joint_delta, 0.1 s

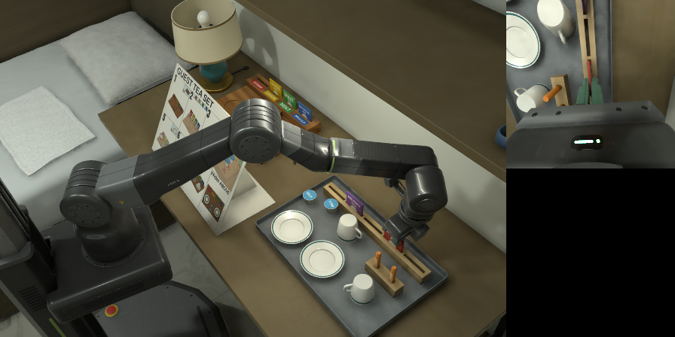R joints 24 73 28 10 86 53, 699 -316 71, -5 20 -98, 98 20 -1, 3. Torso joints 451. Base. Camera 187 -904 1126, 20 66 -72, 92 -38 -10

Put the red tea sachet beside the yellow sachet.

R500496500500504501497 B500500500
